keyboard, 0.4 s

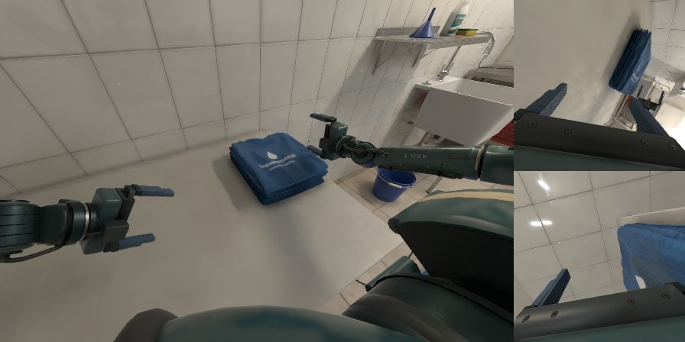R 200 318 594, -48 13 87, 6 99 -11, 110. L -227 349 256, 52 64 57, 43 -77 47, 110. Base. Head -28 40. Camera 1298, 0 64 77, 100 0 0

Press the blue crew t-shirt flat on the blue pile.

R> a1 f14 s4 i1 j1
